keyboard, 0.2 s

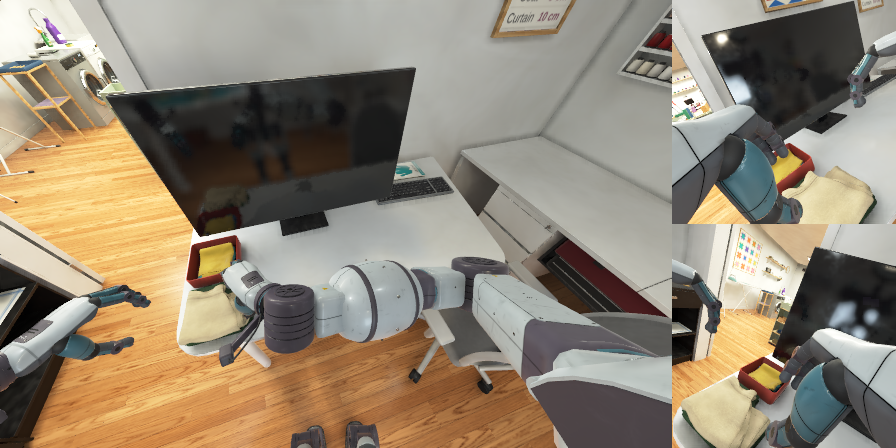R -238 530 239, -39 91 12, -53 -33 78, 59, tips 21 19 154, 30 98 155, 6 98 154. L -469 533 178, 27 91 32, -5 34 -94, 62, tips 21 -17 153, 30 -99 155, 6 -99 155. Base. Head -5 48. Camera 1073, 0 74 67, 100 0 0

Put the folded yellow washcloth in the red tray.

R> d21 r3 s22 z6 thumb 0 -1 0 index 0 1 0 middle 0 2 0 L> d4 r3 s26 z5 thumb 0 1 0 index 0 -1 0 middle 0 -1 0
